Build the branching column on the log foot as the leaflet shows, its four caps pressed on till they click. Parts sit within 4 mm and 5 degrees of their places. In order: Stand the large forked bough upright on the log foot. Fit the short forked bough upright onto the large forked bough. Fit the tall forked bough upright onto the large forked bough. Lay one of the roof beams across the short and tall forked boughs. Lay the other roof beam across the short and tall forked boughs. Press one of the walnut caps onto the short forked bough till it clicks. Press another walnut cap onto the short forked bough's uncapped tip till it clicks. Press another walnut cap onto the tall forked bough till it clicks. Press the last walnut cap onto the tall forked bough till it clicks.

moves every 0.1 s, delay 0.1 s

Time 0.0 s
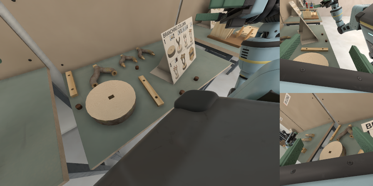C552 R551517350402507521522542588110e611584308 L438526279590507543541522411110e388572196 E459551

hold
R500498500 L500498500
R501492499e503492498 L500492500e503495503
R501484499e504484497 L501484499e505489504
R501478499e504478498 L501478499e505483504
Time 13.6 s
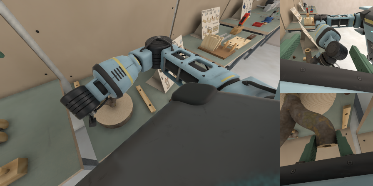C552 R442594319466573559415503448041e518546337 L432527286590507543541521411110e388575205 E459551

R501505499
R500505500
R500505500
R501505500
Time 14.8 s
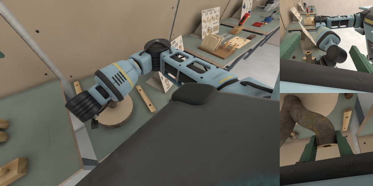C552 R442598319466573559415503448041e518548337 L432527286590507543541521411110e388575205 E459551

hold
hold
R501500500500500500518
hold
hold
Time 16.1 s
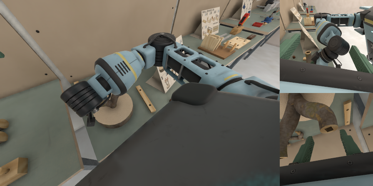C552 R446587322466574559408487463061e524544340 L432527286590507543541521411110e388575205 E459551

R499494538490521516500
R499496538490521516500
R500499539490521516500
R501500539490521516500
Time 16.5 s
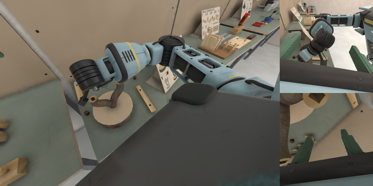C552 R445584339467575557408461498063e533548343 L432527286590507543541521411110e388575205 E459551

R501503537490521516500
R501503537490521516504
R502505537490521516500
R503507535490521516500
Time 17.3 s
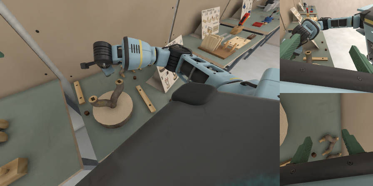C552 R448590370467577555457436564067e543558344 L432527286590507543541521411110e388575205 E459551

R508516529490521516500
R508517528490521516503
R509518528490521516500
R509518528490521516500
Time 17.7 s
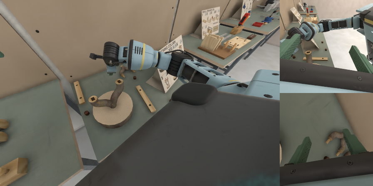C552 R451597383466577553496442581071e546565343 L432527286590507543541521411110e388575205 E459551

R509518527490521516500
R509519527490521516500
R510519527490521516500
R509519527491521516500
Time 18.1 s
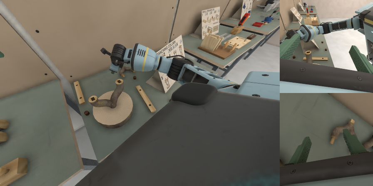C552 R455605395464577552536460584071e548570341 L432527286590507543541521411110e388575205 E459551

R509519527491521516500
R509519526490520515500
R509517524491519514500
R508515520492517513500
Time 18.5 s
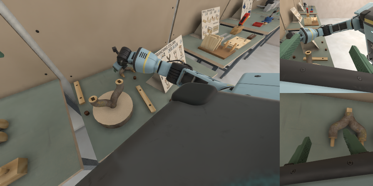C552 R459613407462577552568484572071e546575339 L432527286590507543541521411110e388575205 E459551

R506511516494513510500
R504508511496509507500
R502505506
R501502502500501501500
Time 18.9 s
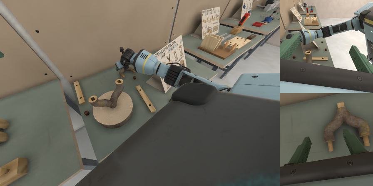C552 R462618413461576553581500559071e545576338 L432527286590507543541521411110e388575205 E459551

hold
R500499500
hold
R500500500500500500490
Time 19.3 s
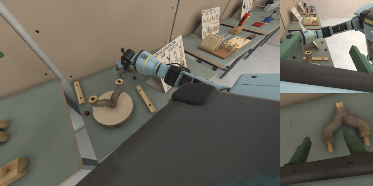C552 R462618414461575553581500559071e545576338 L432527286590507543541521411110e388575205 E459551

R499507502
R496518504500501500485
R494526505
R494528505
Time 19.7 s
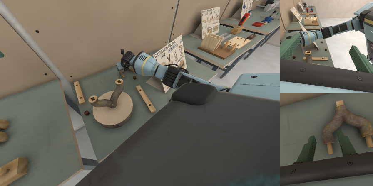C552 R460625415462576553581501558047e541578337 L432527286590507543541521411110e388575205 E459551

R496525504
R497521503
R498519502
R498517501
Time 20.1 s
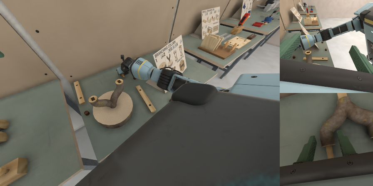C552 R459635417462575553581501558047e534579334 L432527286590507543541521411110e388575205 E459551

R500512501
hold
hold
R500500500501500500460
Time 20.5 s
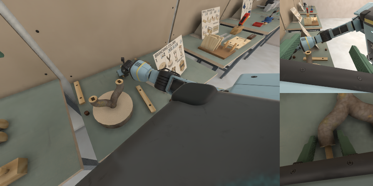C552 R459638417461575553581500558047e532580334 L432527286590507543541521411110e388575205 E459551

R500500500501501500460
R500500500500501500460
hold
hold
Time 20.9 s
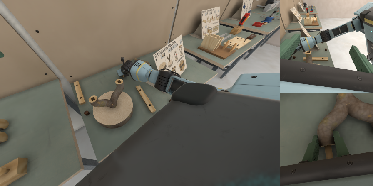C552 R459638417462575554582500557031e533580333 L432527286590507543541521411110e388575205 E459551

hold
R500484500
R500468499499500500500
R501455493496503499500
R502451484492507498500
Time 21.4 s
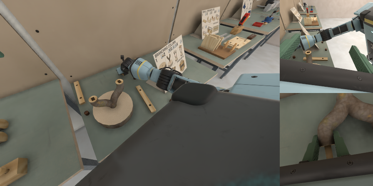C552 R459629416462576553582501557033e537577336 L432527286590507543541521411110e388575205 E459551

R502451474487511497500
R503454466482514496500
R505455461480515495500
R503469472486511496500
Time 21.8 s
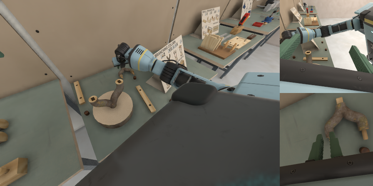C552 R460607404474587541591507541001e538569340 L432527286590506543541521411110e388575205 E459551

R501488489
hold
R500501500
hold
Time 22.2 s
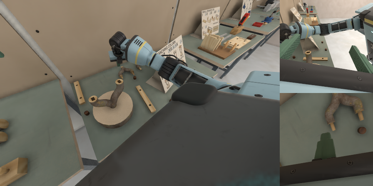C552 R461602399479591535594508534000e537567340 L432527286590507543541521411110e388575205 E459551

R500502501501500500533
R499511508506497501500
R497521515512495502540
R497527519515494502540
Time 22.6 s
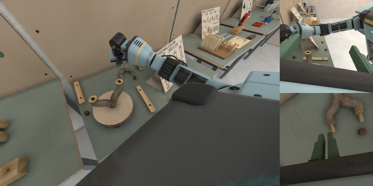C552 R460605402478589540593507537022e538570340 L432527286590507543541521411110e388575206 E459551

R496527519516493503540
R497524516514494503529
R497518512510495502500
R498509506506497501500
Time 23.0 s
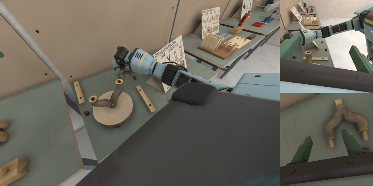C552 R459616409470578556589501546073e541576338 L432527286590507543541521411110e388575205 E459551

hold
hold
hold
R499512503500501500489
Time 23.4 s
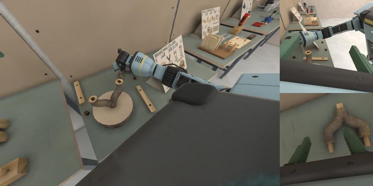C552 R459617410469575558588500547073e541577337 L432527286590507543541521411110e388575205 E459551

R497524506500501501475
R496529506
R496528506500500500491
R497525504500500500500
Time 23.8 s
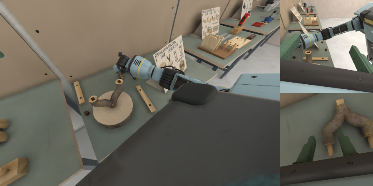C552 R457627412469575558589501547047e536579335 L432527286590507543541521411110e388575205 E459551

R498520503
R499518502
R499516501
R500509500
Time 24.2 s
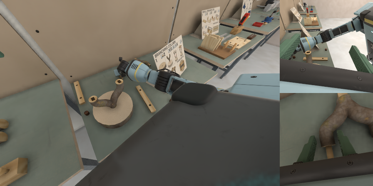C552 R457637414469575558589501546047e531581333 L432527286590507543541521411110e388575205 E459551

R500503500
hold
R500500500500500500460
R500499500500500500460
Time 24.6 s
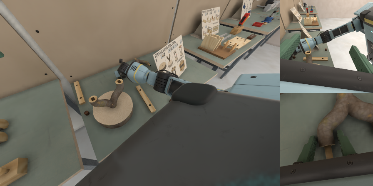C552 R457638414469575558589501546047e531581332 L432527286590507543541521411110e388575205 E459551

R500500500500500500460
R500500500
hold
hold
R500485500
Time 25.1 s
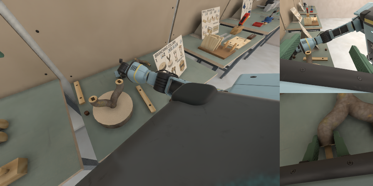C552 R456638414469575558589501546031e531581332 L432527286590507543541521411110e388575205 E459551

R500468499499501500500
R501455494496503500500
R502451485493506499500
R503451475488510497500
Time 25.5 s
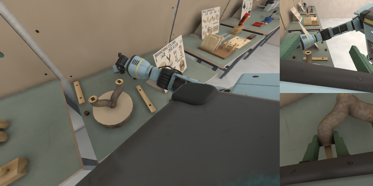C552 R457621410472579555591503542031e536576336 L432527286590507543541521411110e388575205 E459551

R504453467483513497500
R505454463481514496500
R506453462480514496500
R508453461479515496500
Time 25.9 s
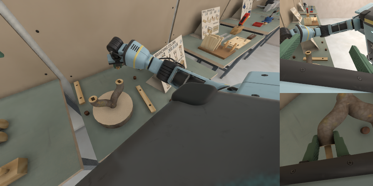C552 R459600395485592536597507521031e534568339 L432527286590506543541521411110e388575205 E459551

R510454460479515495500e489470505
R512454460479514495500e496462508
R515453461479514495500e501458509
R517456462478515495500e504460507
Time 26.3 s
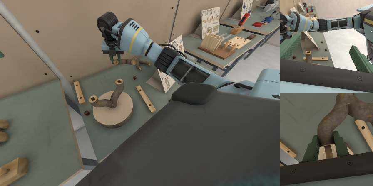C552 R465580378497600508600504498031e532553342 L432527286590506543541521411110e388575205 E459551

R518458463478515495500e507460506
R515460465478516498500e513463505
R512463466478517501500e516470505
R507469470478519504500e521479504
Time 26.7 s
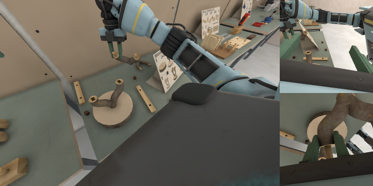C552 R471563362498597476597496474031e538538345 L432527286590506543541521411110e388575205 E459551

R501475475480520507500e524485504
R495481480482521510500e528489504
R492487484484522512500e530501504
R490491488485522513500e531511503
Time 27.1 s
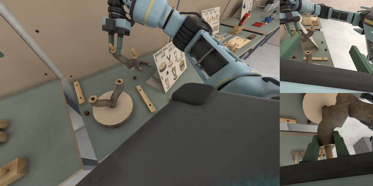C552 R470555353474586456585498447031e550534346 L432527286590506543541521411110e388575205 E459551

R488493490486522514500e530518502
R488494491487521513500
R490494493489518511500
R494500496492512508500
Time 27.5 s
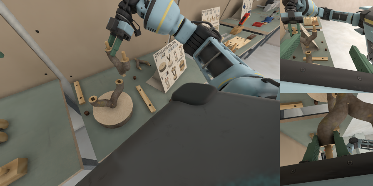C552 R466552349446570454565500424031e562541346 L432527286590507543541521411110e388575205 E459551

R497509498496507505500
R498510499498503502500
R499507500
hold
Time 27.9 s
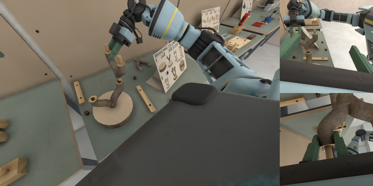C552 R465556348440566455560500420031e566544346 L432527286590507543541521411110e388575205 E459551

hold
R500500500
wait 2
R500501500499500500500
R499503500499501501500
R499504499499501501500
